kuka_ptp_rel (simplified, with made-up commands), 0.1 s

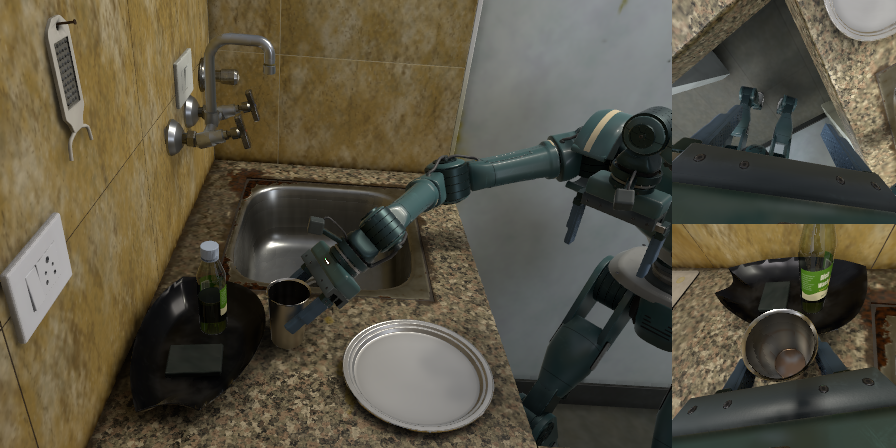R joints 72 40 -62 62 -146 59 -133, 731 -400 925, 72 -29 -63, -37 -93 1, 67. L joints 113 4 -82 92 -66 98 -89, 347 -63 1059, 0 0 -100, 0 -100 0, 110. Torso joints 319. Camera 1224 161 1554, -62 -58 -52, -71 70 7

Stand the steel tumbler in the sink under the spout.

R: PTP_REL {A1 0.53, A2 1.05, A3 0.01, A4 2.23, A5 -0.55, A6 2.13, A7 1.14}
R: GRIP(56.7)
